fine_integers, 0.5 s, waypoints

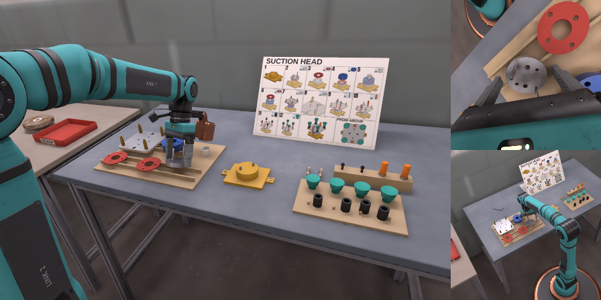R 546 126 860, -38 -9 -92, 19 97 -17, 102. Camera 60 -453 1315, 68 53 -51, 58 -81 -8
54587,12603,85956,-3169,-27405,1850,10200

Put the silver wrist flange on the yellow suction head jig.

54535,12664,85818,-3174,-27422,1852,6200
